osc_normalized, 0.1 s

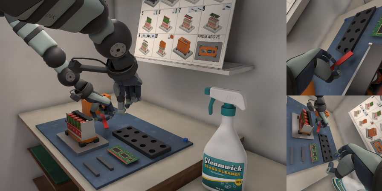R 476 -193 177, 0 1 -100, 76 65 0, 10, tips 15 23 90, 15 56 91, 6 37 62, -8 33 56. L 541 70 50, 3 -2 -100, -97 22 -3, 4, tips 15 -27 90, 16 -50 91, 5 -38 54, -8 -36 48. Base. Camera 192 -672 378, 55 79 -28, 81 -58 -2

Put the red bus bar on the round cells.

[0.000, 0.000, 0.000, 0.000, 0.000, 0.000, 0.74, 0.000, 0.000, 0.000, 0.000, 0.000, 0.000, 0.000, 0.000, 0.000, 0.000, 0.000, 0.000, -0.062, -0.008, 0.120, -0.013, -0.017, 0.038, 1.00, 0.000, 0.000, 0.000, 0.000, 0.000, 0.000, 0.000, 0.000, 0.000, 0.000, 0.000, 0.000, 0.000, 0.000, 0.000]
